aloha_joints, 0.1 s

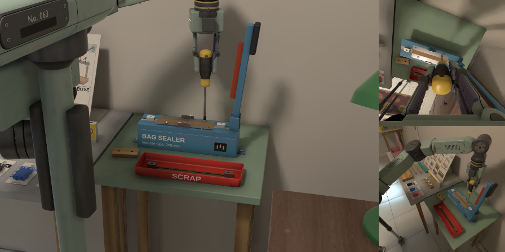R joints -25 110 83 73 71 101 -77, 788 -149 239, 0 -2 -100, 42 -91 2, 30. Torso joints 612. Base. Camera -449 -498 642, 87 27 -41, 31 -95 3
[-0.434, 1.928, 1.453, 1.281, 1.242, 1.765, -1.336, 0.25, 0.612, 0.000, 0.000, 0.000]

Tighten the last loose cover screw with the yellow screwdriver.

[-0.429, 1.898, 1.418, 1.282, 1.278, 1.784, -0.875, 0.01, 0.612, 0.000, 0.000, 0.000]
